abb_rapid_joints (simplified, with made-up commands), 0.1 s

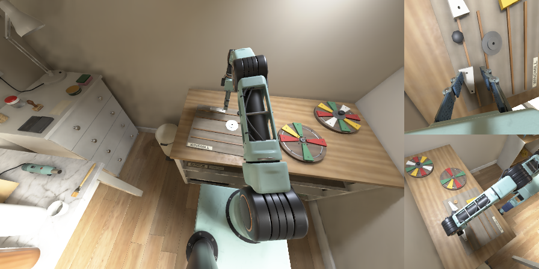R joints -12 67 -12 49 12 75 93, 647 82 872, -18 0 -98, -98 2 18, 51. Torso joints 385. Base. Camera -11 145 1507, 53 8 -84, 14 -99 0
MoveAbsJ [-11.7,67.2,-11.7,49.2,12.5,75.0,93.1], v10, fine, tool0;
g_MoveTo 50.7;
Set_torso [384.9];
Set_base [0.0,0.0,0.0];

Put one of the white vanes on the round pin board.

MoveAbsJ [-13.1,73.2,-11.1,38.7,13.2,79.8,97.0], v500, fine, tool0;
Set_base [-0.1,0.0,0.0];
